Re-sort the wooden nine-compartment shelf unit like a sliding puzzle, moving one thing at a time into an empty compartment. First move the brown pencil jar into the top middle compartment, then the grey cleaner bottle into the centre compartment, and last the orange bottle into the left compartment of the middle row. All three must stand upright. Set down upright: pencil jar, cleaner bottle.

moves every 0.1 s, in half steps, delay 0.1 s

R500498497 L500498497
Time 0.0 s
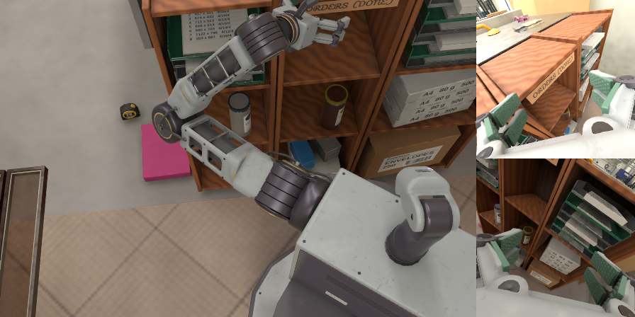C565 R640750394470546584589481542112e696791283 L534709433555549567579493440112e449765402

L503508497497500503500
L506524497493500507500
L509546498485502513500
L513566499479502519500
L517580501475502523500
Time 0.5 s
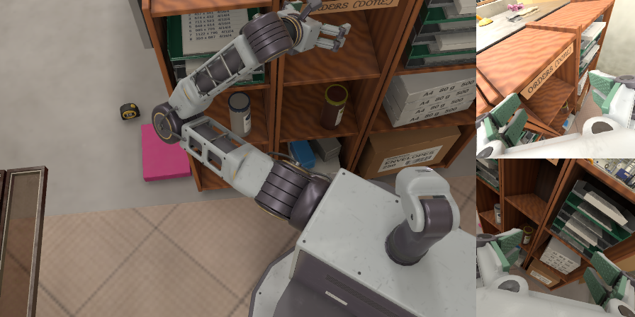C565 R640750394470546584589481542112e696791283 L535716433552558563579494439112e449765402

L517588501473502524500
L516588499473504524500
L516590499472504525500
L516592499472504525500
L514598498473504524500
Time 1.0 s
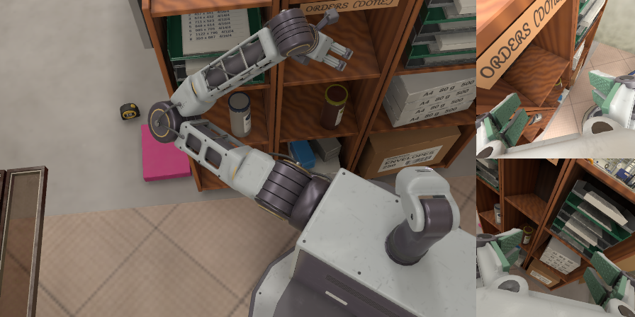C565 R640750394470546584589481542112e696791283 L539740434538581544579497439112e447764400

L511602498475506523500
L509604498478506520497
L506606495482508519500e493510490
L503608492485510516496e496522487
L500606492487510512500e498536483
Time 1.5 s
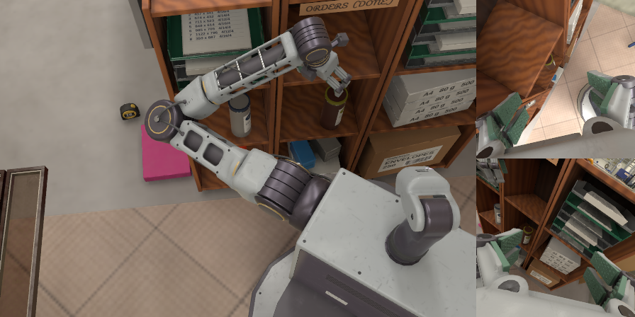C565 R640750394470546584589481542112e696791283 L542769434523594524575499434108e445764398

L500608492490510509500
L502606493495508507500
L505606493498504504500
L507608496
L513604499503496497500
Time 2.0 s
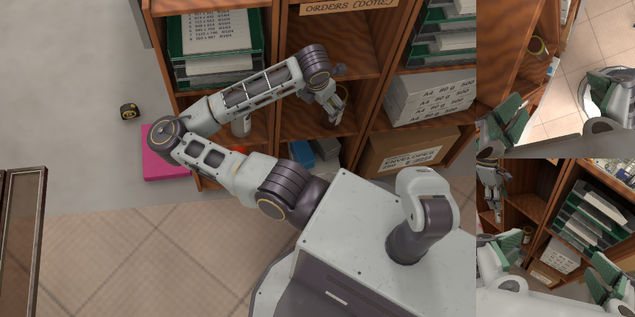C565 R640750394470546584589481542112e697791283 L543798433517597516571499430108e444775391

L517604501507490493500
L521606503513484491497
L524604505515482489500e502540463
L525602507516480488500e509548462
L526602508518478487500e513552461
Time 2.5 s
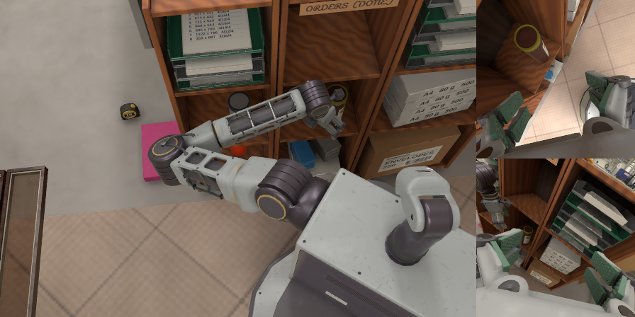C565 R640750394470546584589481542112e697791283 L548827434521594526578499438105e443784382

L528604507519478488500e519558459
L528604507519478488500e526564455
L528602510519478488500e534568451
L525600513520478490500e538568447
L526598514523478490500e545568443
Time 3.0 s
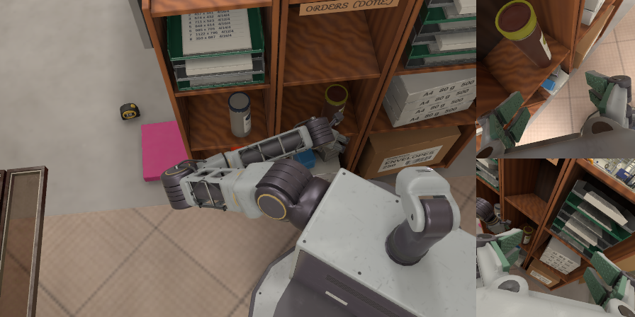C565 R640750394470546584589481542112e696791283 L555855437523587544589500454105e449799371

L522586518526480490500e545562443
L517566525529482487500e543552446
L511542530530486489500
L505522536530488489500
L502504538532492490500
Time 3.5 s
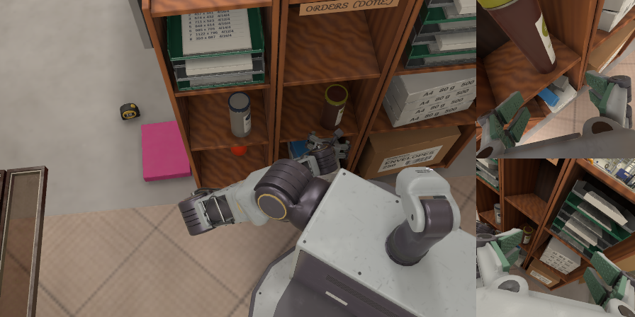C565 R640750394470546584589481542112e697791283 L560874443522572566595500469105e460814357

L499496541532492490500
L499492541530494492500
L499490541529494490500e531522469
L498490534526494493500
L497494524520496495500
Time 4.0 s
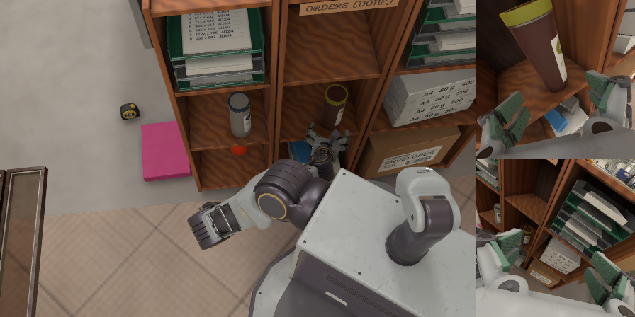C565 R640750394470546584589481542112e696791283 L560873453522551583597500474105e466819349

L498494515513498496500
hold
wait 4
L499496499
L499494499
hold
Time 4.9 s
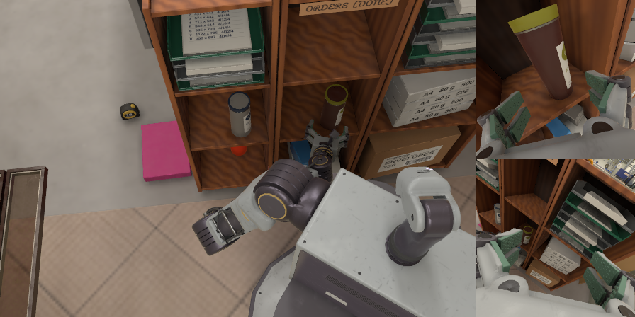C565 R640750394470546584589481542112e696791283 L560873455522544587597500476105e470821346

hold
L501498501
L506496519497502500500
L512496537496504501500
L515496556496504501500
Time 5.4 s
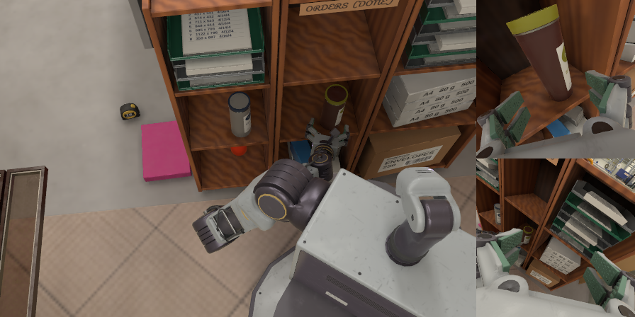C565 R640750394470546584589481542112e696791283 L561872458523545587597500475105e470821348

L518498559496502501500
L517496558497502500500
L514498552
L512498543
L510498534
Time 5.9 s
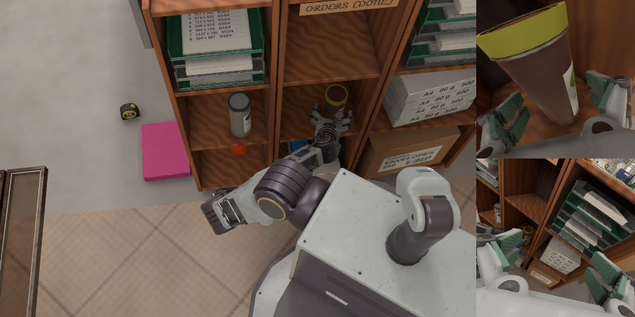C565 R640750394470546584589481542112e696791283 L565873473524547585596500473105e474822361

L505496520
hold
hold
L500498497500500500462
hold
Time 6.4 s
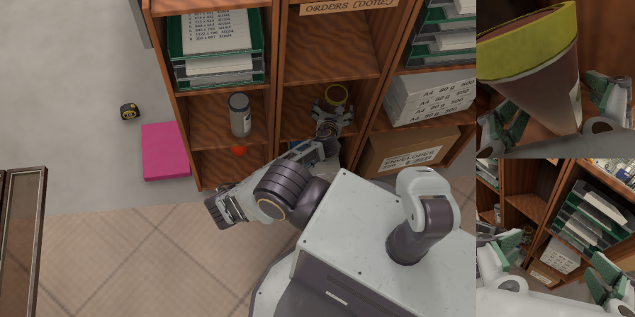C565 R640750394470546584589481542112e697791283 L566873476524547585596500473104e477822365

hold
hold
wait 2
L499494499500500500494
L499486496
L499476493
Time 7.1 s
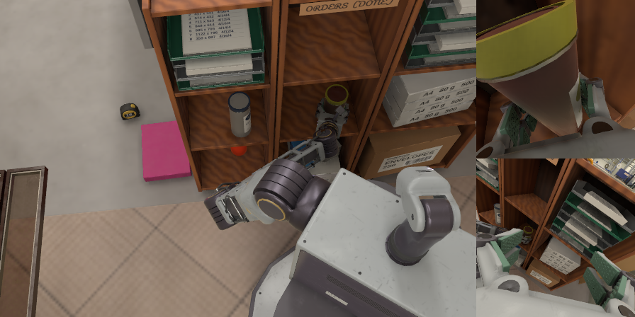C565 R640750394470546584589481542112e697791283 L566873476524547585596500473070e477822365

L498470491
L496474493
L499482496e500500497
hold
hold
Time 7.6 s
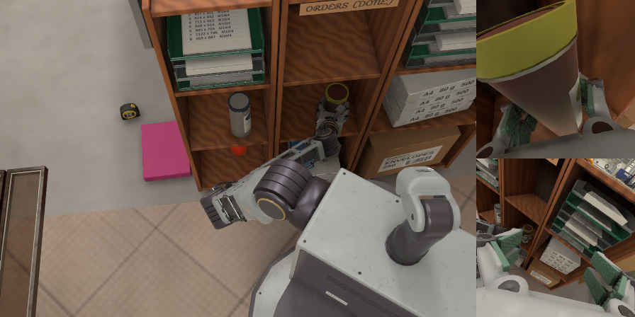C565 R640750394470546584589481542112e696791283 L566868475524547585596500473070e474821364

hold
L498494480500502500500
L499492457500504500500
L501492429500508500500
L502488412500510500500
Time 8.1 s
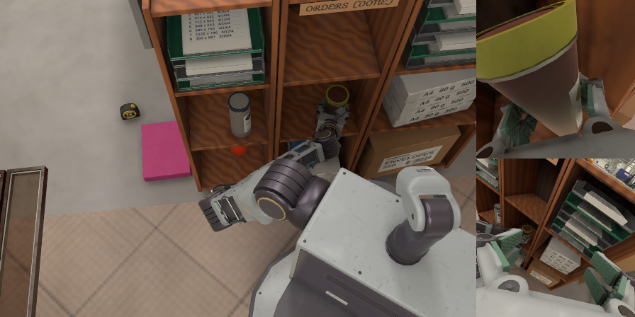C565 R640750394470546584589481542112e696791283 L566868472525547585596500472070e472821362

L502476401500510500500
L506460405501508499500e467486452
L512434427501502499500e479490465
L514412450500496500500e492496483
L517398477500492500500e507504502
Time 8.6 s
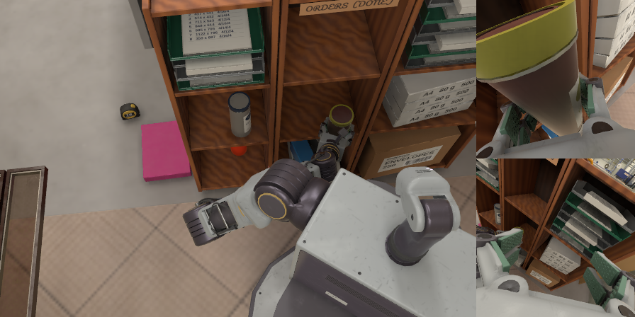C565 R640750394470546584589481542112e696791283 L567860448531547583594500465070e463817350

L516390491500490500500e521512511
L516386499500486500500
L514386501501486499500
L513386502501486499500
L511384501500484500500
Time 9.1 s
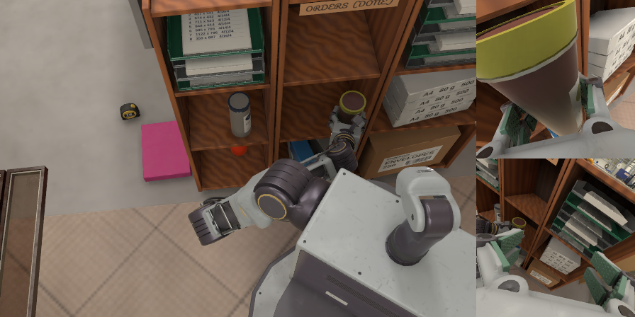C565 R640750394470546584589481542112e696791283 L571833445523547585597500474070e467819353

L508388500500482500500e573532531
L506386500500482500500e585530534
L501384501501482499500e591526544
L500386503500482500500e595518555
L497390506500480500500e600510563
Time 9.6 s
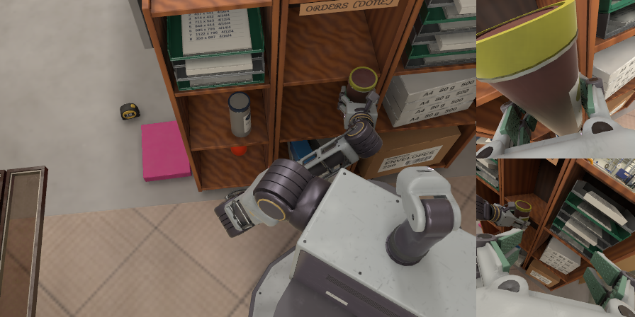C565 R640750394470546584589481542112e696791283 L572803445510547588599500489070e486826361

L495390512500480500500e601498570
L488406532500482500500e587490570
L480426556503484500500e563482564
L473456575503486500500
L470482583501490499500
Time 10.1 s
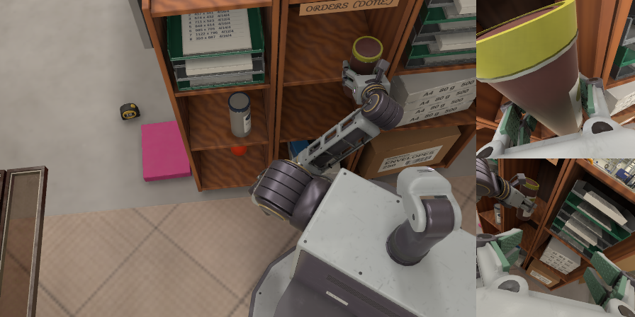C565 R640750394470546584589481542112e696791283 L570779452495548588600500506070e509825378

L467496589500494500500
L467502586500496500500
L470504583503496500500
L473506578503496500500e496490517
L480512558
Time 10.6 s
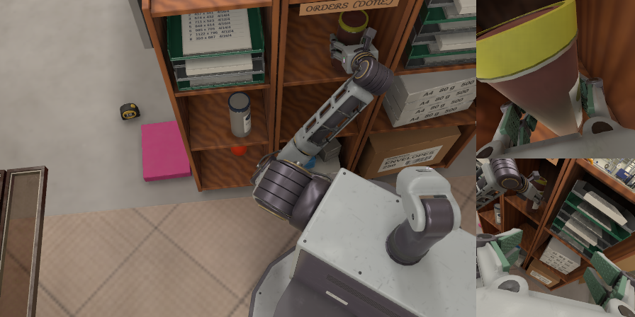C565 R640750394470546584589481542112e697791283 L562778475489548587599500512070e509822386

L485518535501498499500
L492520515
L497516503
L500508497
hold
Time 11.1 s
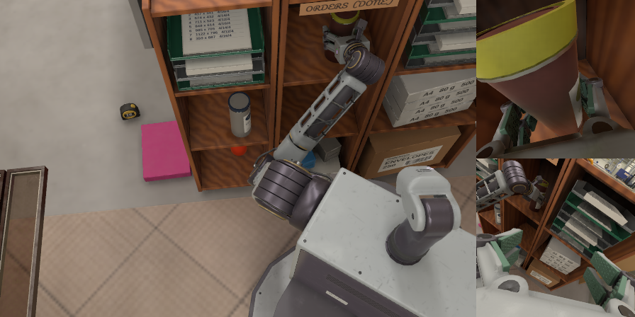C565 R640750394470546584589481542112e696791283 L559783484488547587599500514070e507822386

hold
hold
L500500500499500501530
hold
L499500499500500500500
hold
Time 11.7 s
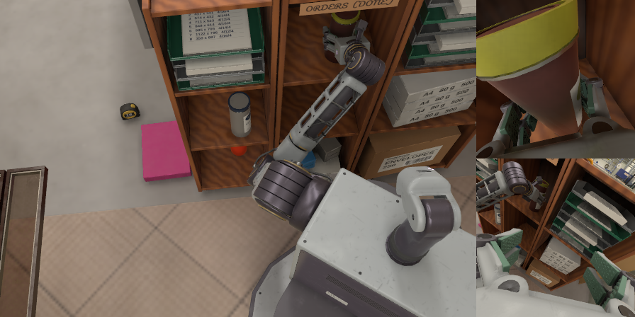C565 R640750394470546584589481542112e696791283 L559783484487547587599500514070e507822386

hold
hold
hold
L499496499
L501494489
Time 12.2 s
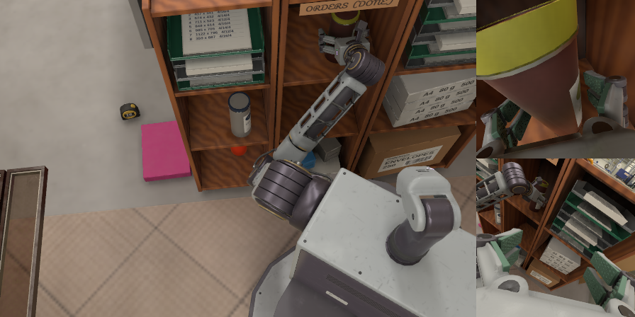C565 R640750394470546584589481542112e696791283 L559783484487547587599500514100e507822386

L503494468
L507492442
L508488420
L512486403e506514471
L513488394e507516466
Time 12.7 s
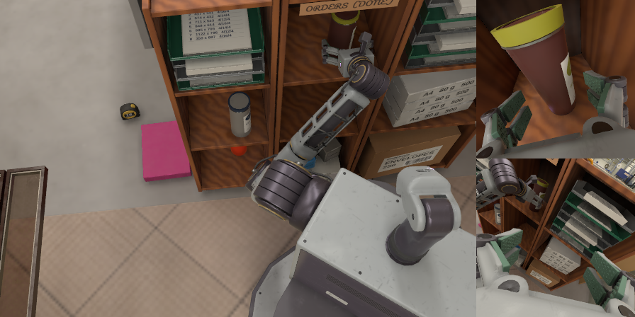C565 R640750394470546584589481542112e696791283 L561782471488547588599500514100e506823383

L509502400497500500500
L499526418492500500500
L488556441486500499500
L478586461482502498500
L470604473479502497500e448512421
